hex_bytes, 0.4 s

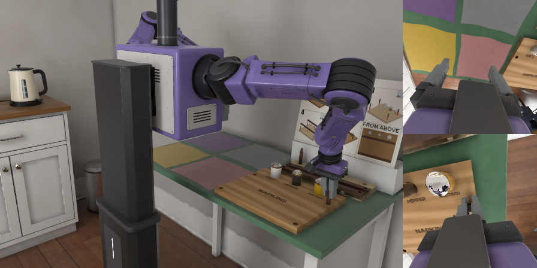R 421 503 1006, 16 98 14, 67 0 -74, 12. L 68 355 1428, 0 100 0, 65 0 -76, 94. Base. Camera 567, 0 29 96, 100 -1 0

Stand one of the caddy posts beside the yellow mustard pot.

7F07FF850800800800FF9800800800800800800000800800800
